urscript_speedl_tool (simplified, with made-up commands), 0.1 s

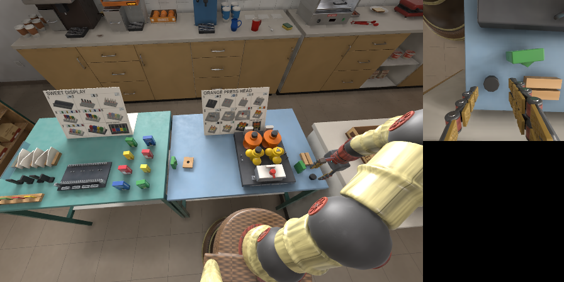R 587 845 333, -1 100 1, -15 -1 99, 55. Base. Camera 927, 0 84 54, 100 0 0

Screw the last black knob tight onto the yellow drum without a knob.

speedl(in_tool([-0.007, -0.009, 0.013, -0.02, 0.00, -0.08]), a=5)
rq_move(149)
set_base([0.000, 0.000, 0.00])
